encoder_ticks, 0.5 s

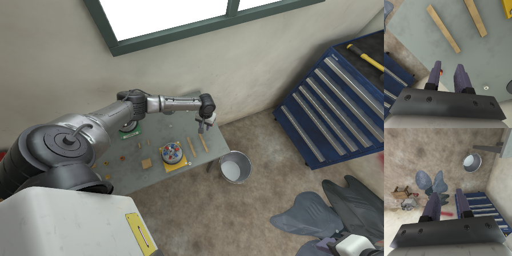R joints 98 56 -105 129 -92 80 -98, 400 -230 429, 1 0 -100, 16 99 0, 35. L joints 29 40 -50 74 61 -73 49, 481 325 88, -8 -16 -98, -48 87 -10, 30. Torso joints 572. Base. Head 54 65. Camera 195 49 899, 25 34 -91, 81 -58 0
3165,2685,852,3517,1002,2962,935,35,2382,2500,1475,2886,2740,1217,2610,30,572,0,0,2048,2667,2789

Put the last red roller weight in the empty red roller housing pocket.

3165,2685,852,3517,1003,2962,935,35,2413,2443,1414,2803,2567,1333,2547,30,572,0,0,2048,2667,2789
